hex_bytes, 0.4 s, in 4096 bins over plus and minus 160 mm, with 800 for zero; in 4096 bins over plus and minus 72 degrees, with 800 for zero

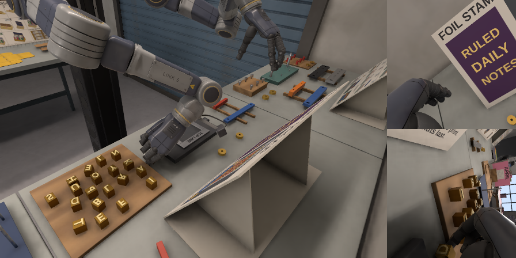R -95 437 458, -52 82 23, -39 1 -92, 6, tips 15 32 124, 15 62 126, 6 44 74, -10 40 66, -22 39 60. L 199 217 653, 0 100 0, -75 0 66, 96, tips 15 12 123, 21 -106 124, 4 -106 125, -13 -107 122, -28 -104 102. Base. Camera 1305, 3 59 81, 100 -5 0

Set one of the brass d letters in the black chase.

7C18007A0800800800FFF7FA85E7E180C79E7DF8098037D18018087DA80D8007D38057FE800800800800000800800800800800800800800800800800800800800800800800800
